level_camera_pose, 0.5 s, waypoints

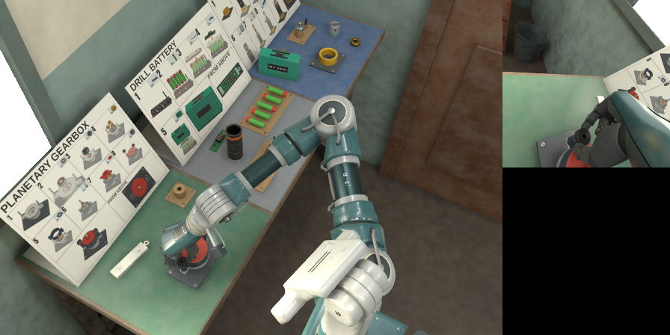R -192 1179 571, -1 100 0, -96 -1 -27, 10, tips 14 28 124, 16 63 125, 7 44 73, -10 40 64, -22 39 58. Base. Camera 1265, -1 81 59, 100 2 0
R452795393499600500404499473010t500500500i500500500m500500500r500500500l500500500 B500500500

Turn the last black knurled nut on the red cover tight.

R452795393499600500409499542000t504528490i504475490m500500494r500500494l501500496
